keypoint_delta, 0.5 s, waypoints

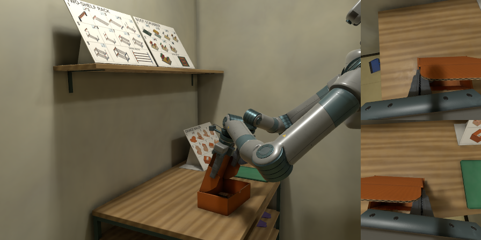R 265 423 1438, -29 93 22, 67 4 74, 2. L 140 422 1267, -30 93 22, 51 -4 86, 2. Base. Camera 1412, 0 13 99, 100 2 0

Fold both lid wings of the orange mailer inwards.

R558564457438447551431447545 L556563457434448544437448553 B500500500
